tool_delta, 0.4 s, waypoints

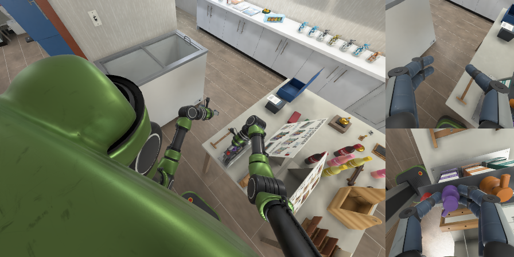R 262 837 355, 0 100 0, 85 0 52, 28, tips 0 -23 145, 12 22 147, -12 22 147. L 102 702 558, 26 64 72, 94 0 -34, 61, tips 0 39 145, 12 -38 147, -12 -38 146. Base. Camera 1008, 0 86 51, 100 0 0

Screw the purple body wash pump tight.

R500500501500500561480t500523489i500480492m500482493 L500500500500500500501t500500500i500500500m500500500 B500500500
